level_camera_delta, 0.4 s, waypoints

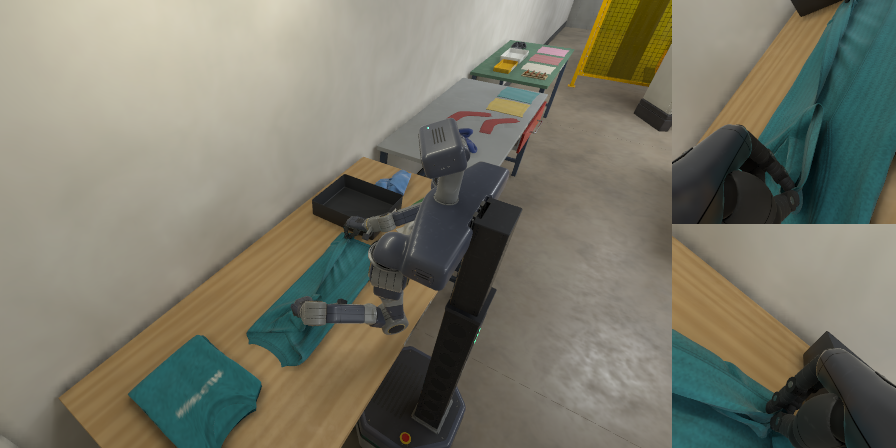R 52 1151 1290, -29 94 20, -77 -35 53, 0, tips 14 42 125, 25 51 126, 6 53 126, -10 43 56, -22 42 51. L -101 1105 798, -4 100 6, 37 7 -92, 0, tips 16 -39 123, 17 -53 124, 7 -45 62, -10 -43 56, -22 -42 51. Base. Camera 1987, 0 64 77, 100 0 0

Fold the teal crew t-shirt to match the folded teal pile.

R500502500499500499500t507540477i493479490m498479487r500500500l500500500 L500516501501500500500t504465481i507532480m500500500r500500500l500500500 B500500500
